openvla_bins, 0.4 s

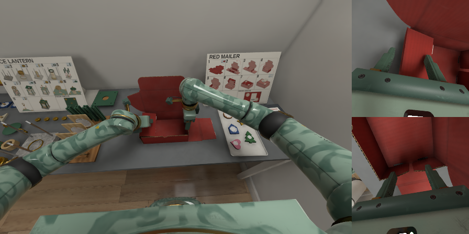R 54 21 594, -1 59 81, -5 -81 58, 65. L -161 24 589, 6 2 100, 100 -8 -6, 68. Base. Head -3 53. Camera 571, 0 -60 -80

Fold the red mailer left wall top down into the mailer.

128 128 128 128 128 128 153 135 134 137 130 116 132 122 128 128 128 128 128
